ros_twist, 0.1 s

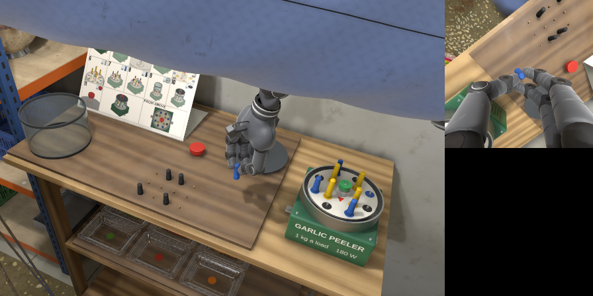R 651 -274 150, -4 19 -98, 28 94 18, 0, tips 0 -9 174, 15 15 178, -15 -1 172. Camera 114 -702 752, 57 53 -63, 72 -69 7

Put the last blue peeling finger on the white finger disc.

twist: {linear: {x: 0.134, y: -0.168, z: 0.075}, angular: {x: 0.02, y: -0.04, z: -0.37}}
gripper: {position: 0.000}
thumb: {thumb_x: 0.000, thumb_y: 0.000, thumb_z: 0.000}
index: {index_x: 0.000, index_y: 0.000, index_z: 0.000}
middle: {middle_x: 0.000, middle_y: 0.000, middle_z: 0.000}
